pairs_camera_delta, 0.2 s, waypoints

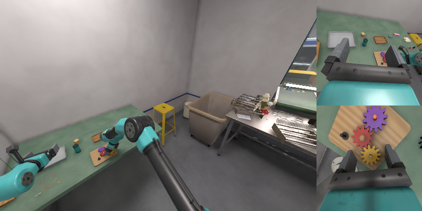R -399 357 860, -50 76 42, 3 -47 88, 74. L -598 241 551, -39 -23 89, 90 -28 32, 94. Camera 769, 0 -88 -47

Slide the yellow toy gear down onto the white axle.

R: position x=+37 y=-66 z=-36 rotation rx=-0.1 ry=+0.1 rz=+0.2 grip=+20 | L: position x=+0 y=+0 z=+0
